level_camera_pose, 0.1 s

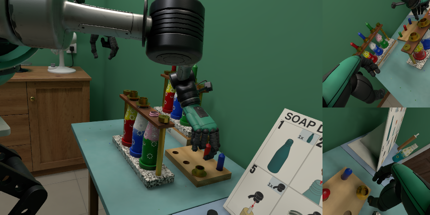R 151 335 654, 0 100 -1, 60 -1 -80, 38, tips 15 20 124, 24 73 125, 6 74 125, -10 40 66, -22 39 59. L -216 129 991, 1 100 1, -100 1 -7, 39, tips 15 -20 125, 24 -74 125, 6 -74 125, -10 -41 66, -22 -39 59. Base. Camera 435, 3 31 95, 100 -9 0
R538584414500600499560499420038t500500500i500500500m500500500r500500500l500500500 L446532498501600501400501493039t500500500i500500500m500500500r500500500l500500500 B500500500

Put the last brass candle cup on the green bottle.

R538587414500600500557499418038t500499500i500501500 Lt500501500
